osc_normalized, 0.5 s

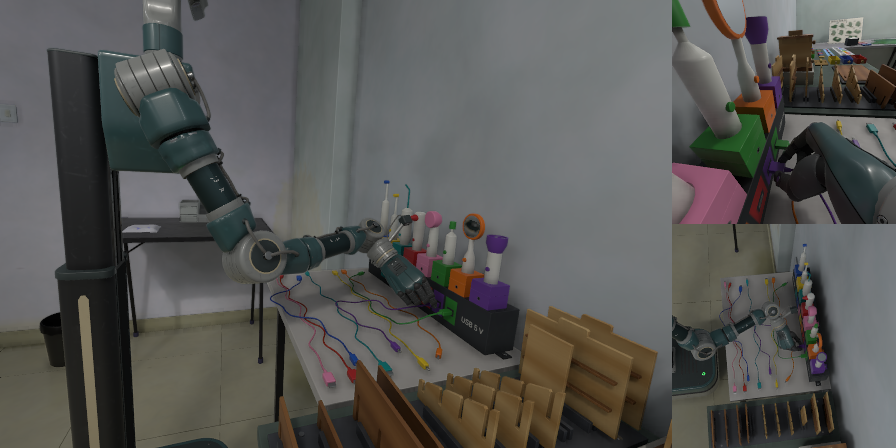R 639 -216 52, 64 -10 -76, -14 -99 1, 3, tips 14 35 123, 15 60 126, 6 45 63, -11 43 56, -22 41 51. Base. Camera 154 -820 355, 35 92 -17, 94 -34 6

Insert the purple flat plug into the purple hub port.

[0.009, 0.006, 0.000, 0.008, -0.002, -0.016, 1.00, 0.000, 0.000, 0.000, 0.000, 0.000, 0.000, 0.000, 0.000, 0.000, 0.000, 0.000, 0.000, 0.000, 0.000, 0.000, -0.001, -0.001, -0.001]
